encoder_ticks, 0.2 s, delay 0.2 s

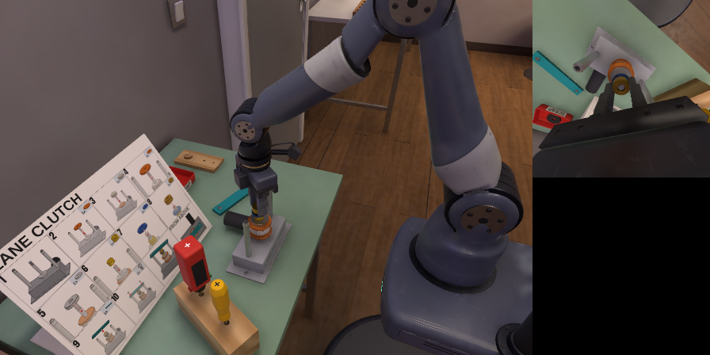R joints -4 34 95 0 52 133, 477 34 947, -1 0 -100, -78 63 1, 28. Torso joints 532. Base. Camera 204 578 1533, 32 -70 -64, -92 -40 -3
1998,2434,3131,2051,2634,3563,28,532,0,0,2048

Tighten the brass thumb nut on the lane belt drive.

1998,2436,3129,2051,2636,3909,43,532,0,0,2048
